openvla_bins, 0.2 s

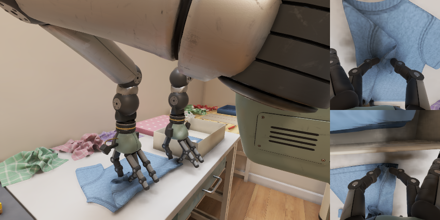R 39 190 732, -5 98 20, 84 15 -52, 18, tips 0 -18 145, 23 103 129, 0 17 147, -23 102 130. L -126 207 585, -5 98 19, -84 -14 53, 24, tips 0 21 145, 23 -103 129, 0 -20 146, -23 -103 129. Base. Camera 352, 5 -98 -19

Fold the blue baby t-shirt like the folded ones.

128 128 128 128 128 128 14 128 132 128 128 128 128 128 125 128 128 128 128 128 129 128 128 128 128 30 128 125 128 128 128 128 128 131 129 128 128 128 128 128 128
